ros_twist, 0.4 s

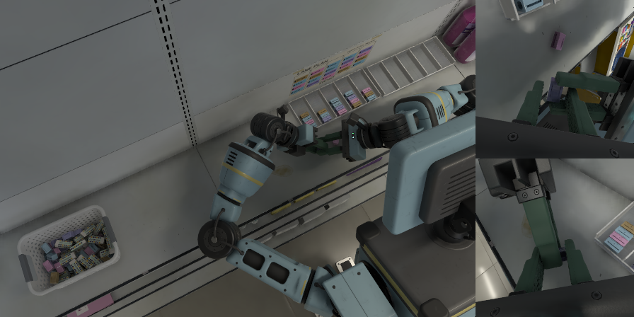R 437 73 1077, 37 67 -65, 87 -49 -1, 28. L 438 81 1071, -36 -68 -65, -32 -56 76, 30. Base. Camera 177 485 2136, 30 -16 -94, -44 -90 1

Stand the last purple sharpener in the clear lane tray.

right_twist: {linear: {x: 0.000, y: 0.000, z: 0.000}, angular: {x: 0.00, y: 0.00, z: 0.00}}
right_gripper: {position: 0.023}
left_twist: {linear: {x: 0.014, y: 0.024, z: 0.023}, angular: {x: 0.00, y: 0.00, z: 0.00}}
left_gripper: {position: 0.031}
cmd_vel: {linear: {x: 0.000, y: 0.000}, angular: {z: 0.000}}
